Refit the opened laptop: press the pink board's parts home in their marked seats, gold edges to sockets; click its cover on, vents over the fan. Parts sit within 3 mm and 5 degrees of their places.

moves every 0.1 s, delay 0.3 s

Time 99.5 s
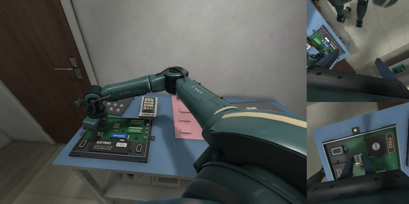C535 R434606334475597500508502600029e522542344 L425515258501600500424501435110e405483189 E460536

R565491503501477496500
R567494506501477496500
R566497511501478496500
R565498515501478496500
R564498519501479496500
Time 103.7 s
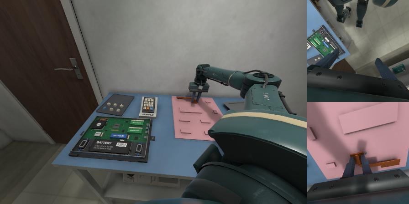C535 R571608405501600501400501508020e588543331 L425515258501600500424501435110e404483189 E460536

hold
hold
hold
R500496500
R500487500
R495474494
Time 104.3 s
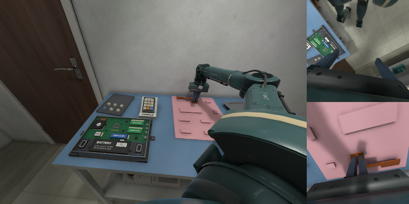C535 R571608405501600500400501508008e588543332 L425515258501600500424501435110e404483189 E460536

R486464485
R475463473
R465469463
R458477456500500500500
R454483453
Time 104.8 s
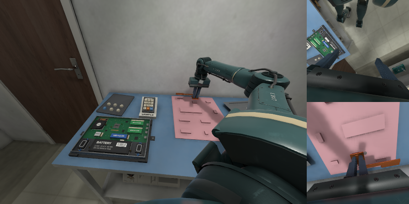C535 R567596401501600500400501508008e591542329 L425515258501600500424501435110e404483189 E460536

R451488454
R449491455
R447493457
R445495459
R443496461e478492519 Le500500501
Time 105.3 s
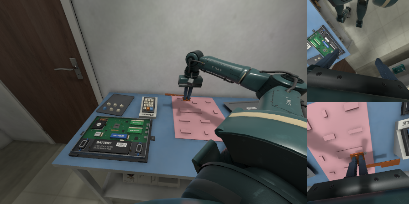C535 R544586377502600501400501508008e597541323 L425515258501600500424501435110e404483189 E460536

R442497464
R440497468
R438500471
R436501475
R435503480e442491523
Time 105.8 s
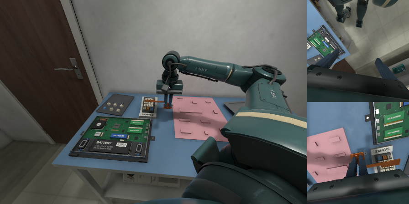C535 R515583356502600501400502508008e588538332 L425515258500600500424501435110e404483189 E460536

R434505486499500501500e439490518
R434507492
R434512499
R435518505
R446525507
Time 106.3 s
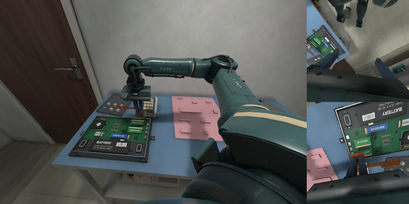C535 R480585345502600499400502508008e559533344 L425515258500600500424501435110e404483189 E460536

R462531508
R479532507
R492526505
R499517502
R500508501
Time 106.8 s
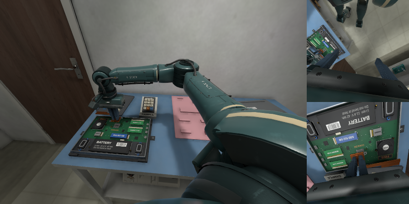C535 R453597347502600499400502508008e529537346 L425514258500600500424501435110e405483189 E460536

hold
hold
hold
R500500501499500501500
R501502502497499502500
R501504502496499502500
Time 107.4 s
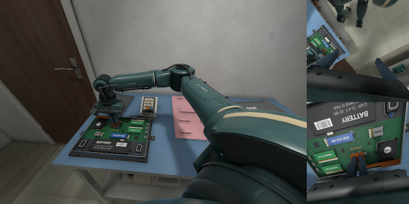C535 R452603347501600499400501508008e527541345 L425514258501600500424501435110e404483189 E460536

R500505501
R500506500
R500506500
R500506500
R500506501
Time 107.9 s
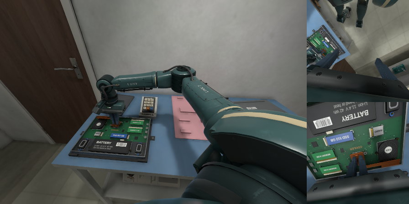C535 R452605348499600495400499507008e528542346 L425514258501600500424501435110e404483189 E460536

R500506501
R500508501
R500510501
R500512501
R500514501
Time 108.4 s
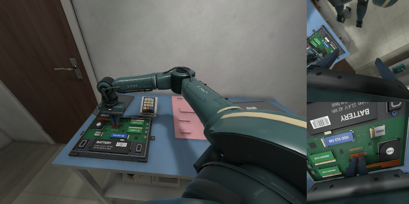C535 R452607348499600496400499508008e528543346 L425514258500600500424501435110e404483189 E460536

R500516501
R500519501
R500521501
R500523501
R499502501
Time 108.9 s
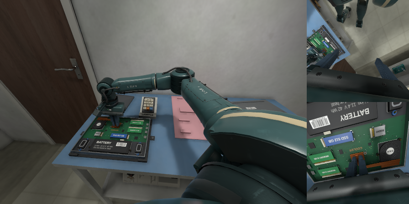C535 R452607348499600496400499508008e527544346 L425515258500600501424501435110e404483190 E460536

hold
R499502501499500501500
hold
hold
hold
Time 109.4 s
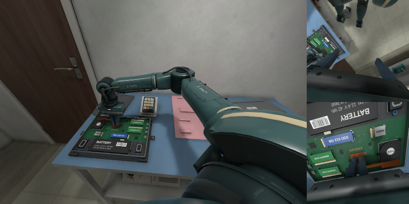C535 R452607348500600496400500508008e528543345 L425514258501600500424501435110e404483189 E460536

R500500501500500500500
hold
hold
hold
R500500500
hold
hold
hold
R500500500500500500510
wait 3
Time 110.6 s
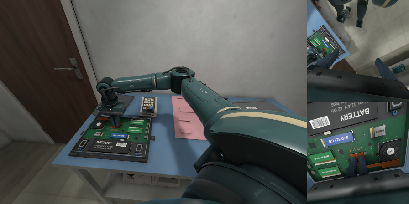C535 R452607348500600496400500508008e528543346 L425514258501600500424501435110e404483189 E460536

R501499500
R503493500500500501500
R507487501499502501500
R519484501500510500500
R531486500500519500500
R541488500500528500500
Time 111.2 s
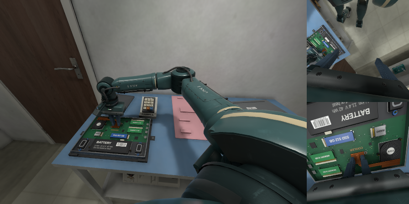C535 R453606348499600496400500508018e529543346 L425514258501600500424501435110e405483189 E460536

R547491500500533499500
R550494500499535499500
R552495500499535499500
R553496500499535499500
R553496500499535499500
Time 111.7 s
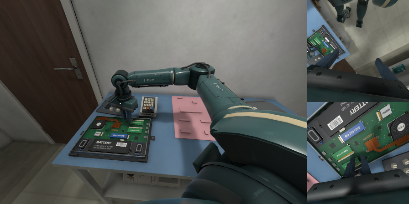C535 R470599348498600497410500545018e547540347 L425514258501600500424501435110e404483189 E460536

R554497500499536499500
R554498500499535499500
R555499500499535499500
R556498500499535499500
R557498500499535499500
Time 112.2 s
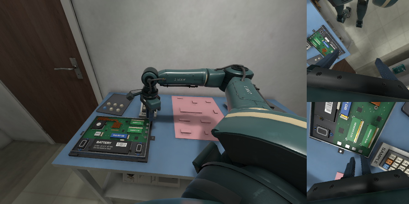C535 R498596349497600497456501590018e575540339 L425514258501600500424501435110e404483189 E460536

R556499500499535500500
R557500500499535500500
R558499500499535500500e532508453
R557499500499534500500e527509454
R557500500499535500500e522508455
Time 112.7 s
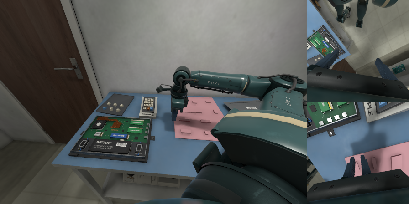C535 R528596349496600498520503598018e600542320 L425514258501600500424501435110e404483189 E460536

R558500501499535500500e517508457 L500500500
R558500501499534500500
R558500500499535500500
R558501500499535500500
R557500501499535500500e505505471
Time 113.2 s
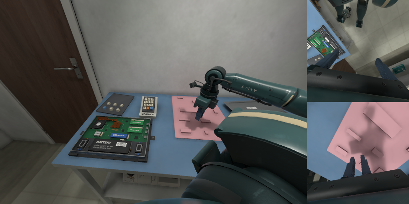C535 R559595349494600499575505565018e615546295 L425514258501600500424501435110e405483189 E460536

R557500501499534500500
R557501501500534501500
R556501501500535501500
R556501501500535500500e501501488
R555502501500535500500e500504493
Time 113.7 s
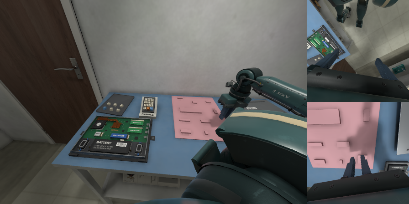C535 R590595350494600501600506506018e618548278 L425515258501600500424501435110e404483189 E460536

R555502501500535501500e500501498
R553502501500535501500e500499502
R553503501500535500500e500499505
R552502502501534500500e500500509
R551503502501534500500e499499510
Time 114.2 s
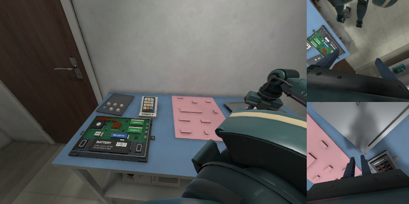C535 R620596350494600505583508444018e619549272 L425514258501600500424501435110e404483189 E460536

R548504501501534500500e499499513
R542505501500529499500e498500515
R533506502500523499500
R524509502500514500500
R515510502500506500500
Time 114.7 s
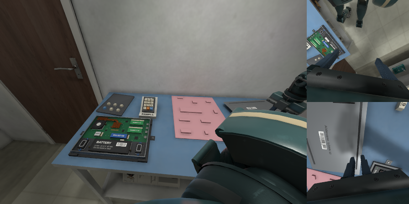C535 R648597351497600509532510406018e619548277 L425514258501600500424501435110e404483189 E460536

R507506501
R501502501500500499500
R500500500
hold
R500500500500500500512
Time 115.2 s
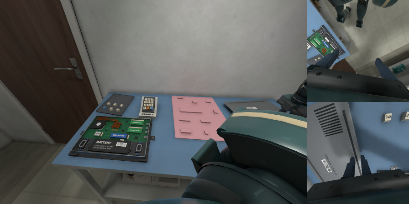C535 R660601351499600509509509401018e618549283 L425514258501600500424501435110e404483189 E460536

R500501501501500500500
R500502502
R500504501
R499507501
R499508500
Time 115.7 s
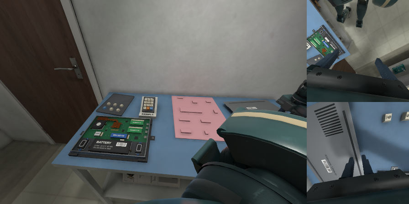C535 R660601351500600510509510401028e618549283 L425514258501600500424501435110e404483189 E460536

R500508500
R500506500
R500505500
hold
hold
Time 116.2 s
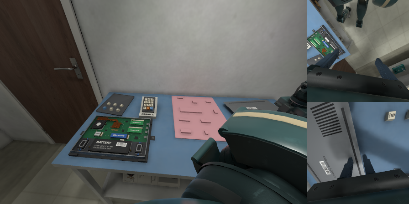C535 R660604352500599510509510401030e618550283 L425514258501600500424501435110e404483189 E460536

R500502500500500500470
hold
hold
hold
hold
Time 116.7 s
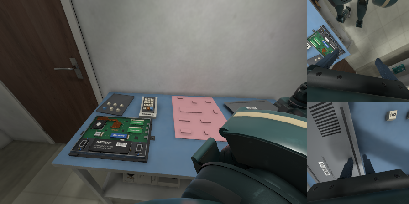C535 R660605352500599511509511401026e618550283 L425514258501600500424501435110e405483189 E460536

R501500500
R501497500
R497489500
R492480500500498500500
R487478499501493500500
R483482498501488500500
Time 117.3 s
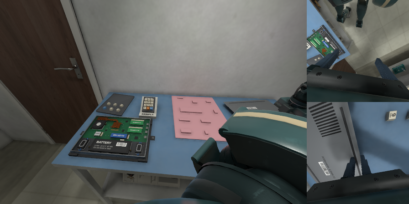C535 R660605351500599510509510401018e617550283 L425514258501600500424501435110e404483189 E460536

R479487498501484501500e502500489
R475490499501481501500e501504489
R473492499501479500500
R472492498500478500500
R472493498500478501500
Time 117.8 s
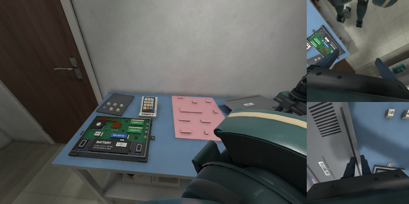C535 R652596351498599510525510404018e618547278 L425514258500600500424501435110e404483189 E460536

R471495499501479501500
R471496498501479501500
R470495498500478501500e500503496
R470495499500478501500
R469496499501479500500
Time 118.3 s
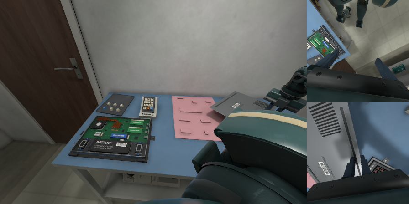C535 R637593350494599508561510421018e619547273 L425514258500600500424501435110e404483189 E460536

R468496498501479500500
R467496499500479501500
R467497499500479501500e500502502
R467497499500479501500e500503503
R466497499500479501500e499504507
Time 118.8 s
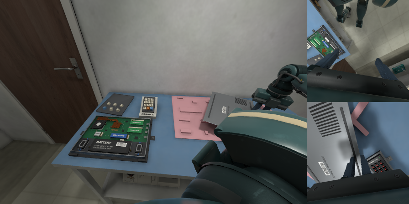C535 R621591349492600505587510452018e619547271 L425514258501600500424501435110e404483189 E460536

R465497500500478501500
R464498500500478501500
R464498499500479501500
R463497500500479501500
R462498500500479501500e498500517
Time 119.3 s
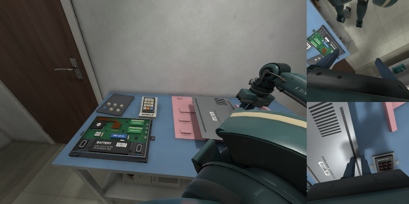C535 R603590349490600501599510491018e619549274 L425515258500600500424501435110e404483189 E460535

R462499500499479501500e498502518
R461498500499478501500e497500521
R459498500500478501500e495498524
R459498501500478501500e494498526
R458499502500479501500
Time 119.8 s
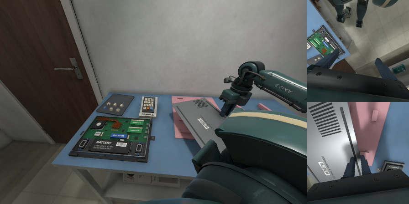C535 R583589348491599497595510530018e618547281 L425514258501600500424501435110e404483189 E460536

R457499502499479501500
R455499501499478501500
R454499502500478501500
R452499503500479500500
R449499504500479500500
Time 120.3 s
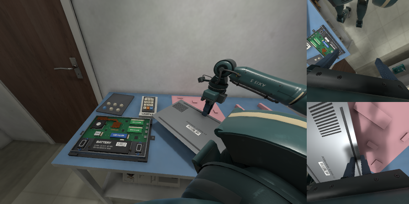C535 R560588349492599493575511565018e614545296 L425514258501600500424501435110e405482189 E460536

R447500504499479501500
R444500504499478501500
R442500505499480501500e458493542
R442501506500482500500e452492539
R441502507500484500500e451492535
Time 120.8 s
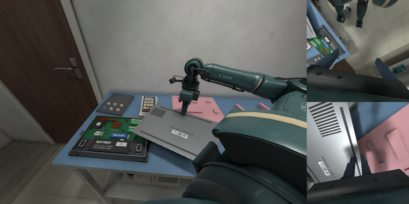C535 R534588350496599490543511590018e602542318 L425514258500600500424501435110e405482189 E460536

R441502507500487501500
R441502507499491501500
R440503508499495501500
R441505509
R441506509
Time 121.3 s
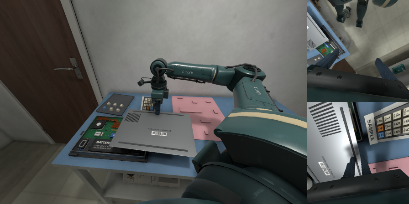C535 R502590353500599489513511599018e576539339 L425515258500600500424501435110e404483189 E460536

R445508509
R452510508
R462513507
R472516506
R483516504
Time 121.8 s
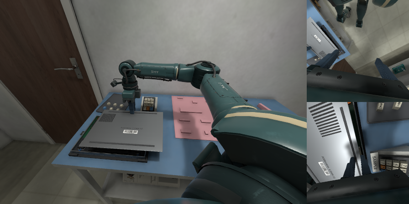C535 R471593357500599488508512599018e545539347 L425514258500600500424501435110e405483189 E460536

R493514502500500500500
R499510501
hold
hold
hold
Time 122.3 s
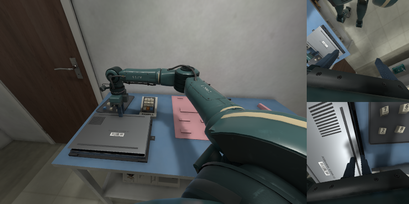C535 R458601359500599489508511599018e531543346 L425515258501600500424501435110e405483189 E460536

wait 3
R501499500
hold
R500499500499500500500
hold
R500500499
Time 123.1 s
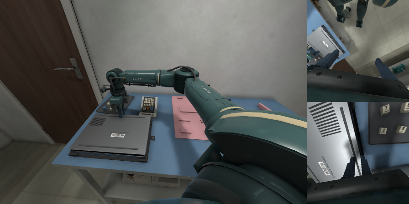C535 R458602359500599489508511599018e531543346 L425514258501600500424501435110e404483189 E460536

R500502499499500501500
R501504500
R501504500
R500504500
R500503500
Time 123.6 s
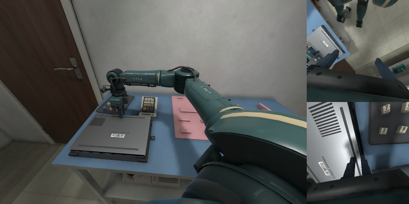C535 R458603359499599489508511599018e531544346 L425514258501600500424501435110e404483189 E460536

R500503500
R500503500
R500503499
R500502500
R500502500
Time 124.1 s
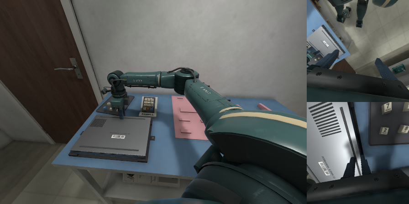C535 R458605359499599489508511599018e532545346 L425514258501600500424501435110e404483189 E460536

hold
hold
R500500500
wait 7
R500500500500500500510
R500500500500500500508
hold
R500497499
